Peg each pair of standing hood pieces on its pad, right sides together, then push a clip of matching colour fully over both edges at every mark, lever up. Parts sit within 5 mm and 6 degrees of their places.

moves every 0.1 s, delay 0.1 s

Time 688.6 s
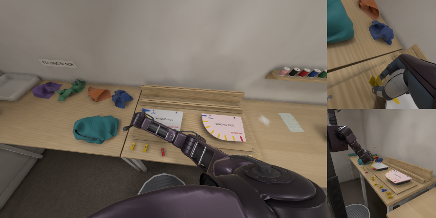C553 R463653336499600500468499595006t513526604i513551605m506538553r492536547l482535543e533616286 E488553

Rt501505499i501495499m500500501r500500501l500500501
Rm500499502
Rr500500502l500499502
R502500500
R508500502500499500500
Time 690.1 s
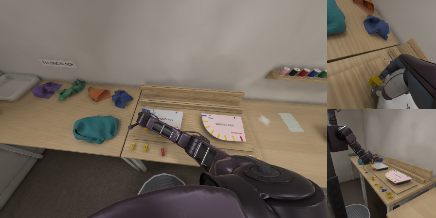C553 R468655339499600501467499595006t514525605i513551606m506537555r492536550l482534545e537616286 E488553

Ri501494498
Rm500500501
hold
hold
R499500500501504500500
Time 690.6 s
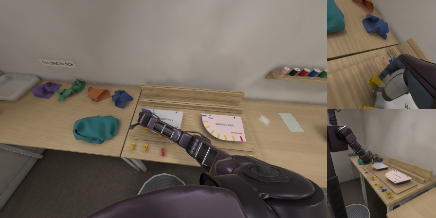C553 R469655339499600501467499595006t513525604i514551605m506537556r492535550l482534545e538616286 E488553

R499500500501508500500
R499500500500507500500
hold
Rt502506499i500495499
hold
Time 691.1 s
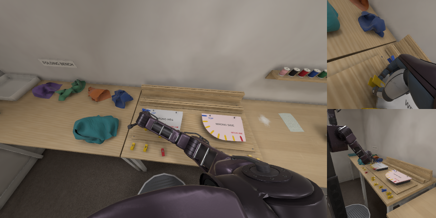C553 R469655339499600501475499597006t512525604i514551605m506537556r492535550l482534545e536617285 E488553

hold
R499500500500505500500
R499500500500508500500
R499500499500507500500
hold
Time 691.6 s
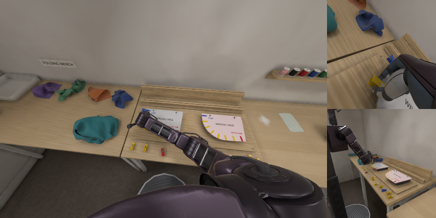C553 R468655339499600501481499598006t512525604i513551606m506537556r492535550l482534545e534617284 E488553

hold
R500499500t502504499i500496498
Rt501501500i500499500
R500498500t500499500i500501500
R499497499t500497500i500503500
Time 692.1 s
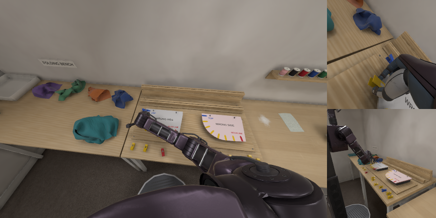C553 R469654339499600501482499598007t512524604i513552606m506537556r492535550l482534545e534617284 E488553

R498493499t500495500i500505500
R495488499501500500500t500490500i499512500m500500502r500500502l500499502e492502496
R488481499502499501500t501494500i500509500m500500504r500499504l501499502e471511474
R493485498501500500500m500500504l501499502e453516451
R500494497499501499500i500501500m500500504r500500503l501499502e460512456
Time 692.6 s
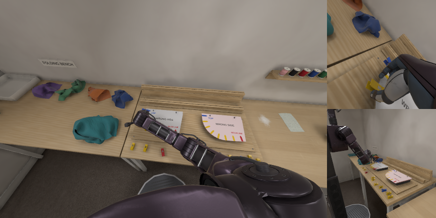C554 R466649339498600502481498598021t512516604i513562606m506537559r492534552l482533547e524620276 E488553

R505501497r500500502e481505476
Rt500501500r500500502
Rl500500501
hold
Re503500503
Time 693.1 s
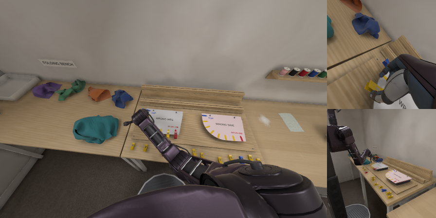C553 R467648339499600501482499598021t513517604i513563606m506537562r492534555l482532549e520621270 E488553

Rl500501501e509499510
Re514498515
hold
hold
hold
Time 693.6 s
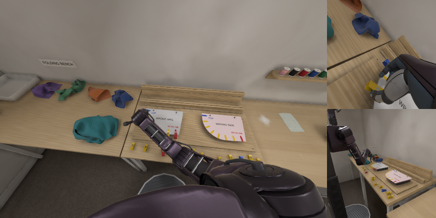C553 R467648339499600501482499598020t513517604i513563606m506537562r492534555l482533550e524620274 E488553

R498499498500499500500
R497497492500495500500
R494495484500489500500
R490494472500478500500
R485494461500469500500e521504497
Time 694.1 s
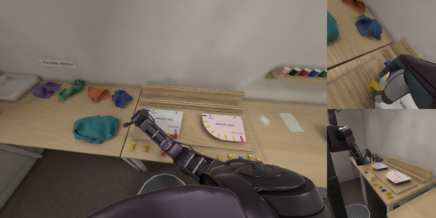C553 R466647335499600501473499596020t513517604i513563606m506537562r492534555l482533550e526622272 E488553

R482495454500462500500e530500509
R482498452499459500500e535493524
R483503454499458499500e534486534
R485510456499458499500e528481537
R487522462499460499500e519483528
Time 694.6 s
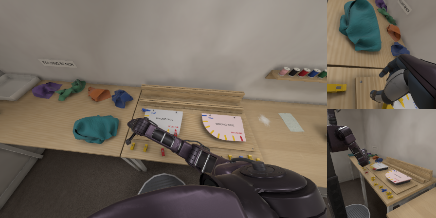C553 R458646313500600501421499561020t513517604i513563606m506537562r492534555l482533550e540618283 E488553

R489532469499464500500
R492532479499472500500
R495524488499481500500
R497513495499490500500
hold
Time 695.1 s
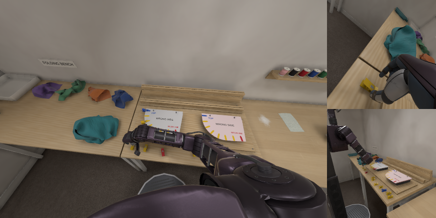C553 R454659302501600500402501518020t513517604i513563606m506537562r492534555l482533550e542615288 E488553

R499501499
hold
hold
R499508500t500505500i500493499
R499516500500501501500
R499519500i500494500
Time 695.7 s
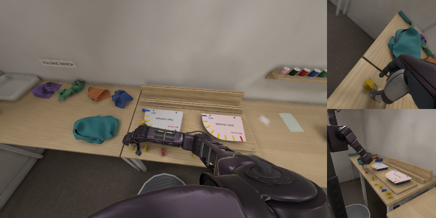C553 R454661302500600500401500517016t513519604i513559605m506537562r492534555l482533550e542615287 E488553

R500516499t500504500i500496500
R500510500i500496500
Rt500504500i501495500
R499501500t500504500i501495500
Rt500504500i501495500
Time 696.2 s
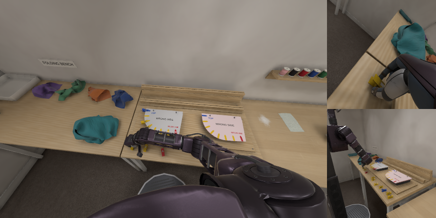C553 R454667302499600500402499517008t513524604i513553606m506537562r492534555l482533550e542616285 E488553

Rt500501499i500497499
R500499499t500506498i501494498m500500499r500500499l500500499
R500491500500501499500t500511497i501490496m500500497r500500497l500500498
R500482505500503500500t501512496i502489496
R502478520498514501500i502489496m500500497l501500498
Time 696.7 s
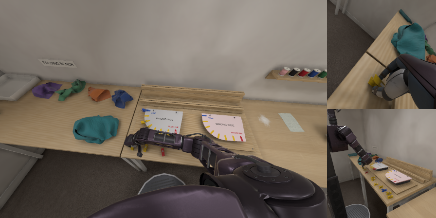C553 R454665302500600500402500518006t513525604i513551605m506537560r492534554l482533549e542616286 E488553

R503480537496526503500t501512497m500500497r500500498l501501498
R503485547494535504500r500500498
R502489550494539504500m500500497r500500498l500500498
R502491549494541505500
R502492549495542506500m500500498r500500498l500500498
